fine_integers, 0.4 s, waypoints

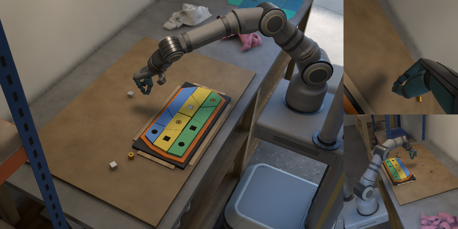R 533 329 934, -5 -9 -99, 98 17 -7, 0, tips 13 32 104, 15 42 105, 5 37 58. Base. Camera -33 1183 1798, 34 -64 -69, -87 -48 1
53283,32939,93444,20086,23849,-1674,0,1264,3179,10423,1467,4196,10517,549,3700,5793,0,0,0

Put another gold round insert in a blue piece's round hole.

54691,29697,92894,14596,25986,-2191,1854,1244,1846,10437,1238,6136,10608,549,3699,6205,-1,9,1
